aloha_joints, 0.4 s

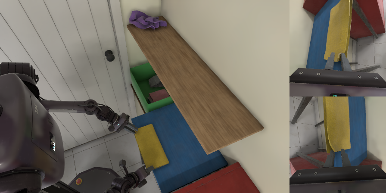R joints -1 42 -60 103 23 -29 -42, 422 -101 828, 72 26 -64, 66 0 75, 19. L joints -23 22 -9 100 -27 -13 -58, 427 134 832, 64 -50 -58, -67 0 -74, 19. Torso joints 850. Base. Camera 335 -364 1800, 20 58 -79, 93 -38 -5
[-0.408, 0.377, -0.152, 1.741, -0.465, -0.228, -1.010, 0.17, -0.019, 0.727, -1.055, 1.799, 0.400, -0.514, -0.731, 0.17, 0.850, 0.000, 0.000, 0.000]

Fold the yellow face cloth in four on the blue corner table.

[-0.470, 0.409, -0.115, 1.802, -0.472, -0.218, -0.989, 0.17, -0.060, 0.782, -1.048, 1.875, 0.426, -0.529, -0.719, 0.17, 0.850, 0.000, 0.000, 0.001]
